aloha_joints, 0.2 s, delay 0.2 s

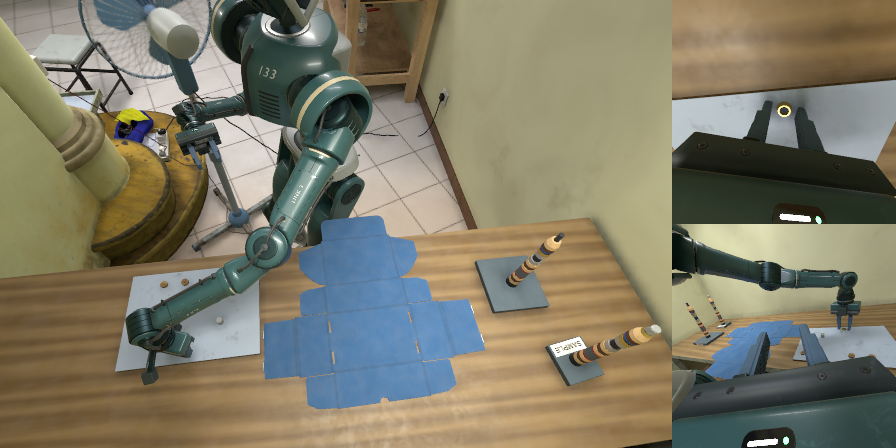R joints -12 14 -10 129 -87 67 -65, 302 -14 244, 12 99 0, 99 -12 1, 42. L joints 61 27 -65 38 66 -77 -127, 593 326 24, 0 0 -100, 70 -72 0, 33. Torso joints 464. Base. Camera 401 724 967, -32 -44 -84, -83 56 1
[1.072, 0.465, -1.143, 0.659, 1.155, -1.338, -2.221, 0.30, -0.211, 0.253, -0.166, 2.245, -1.520, 1.177, -1.133, 0.38, 0.464, 0.000, 0.000, 0.000]

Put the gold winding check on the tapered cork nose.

[1.070, 0.459, -1.141, 0.648, 1.153, -1.333, -2.227, 0.30, -0.210, 0.253, -0.167, 2.245, -1.520, 1.177, -1.133, 0.38, 0.464, 0.000, 0.000, 0.000]
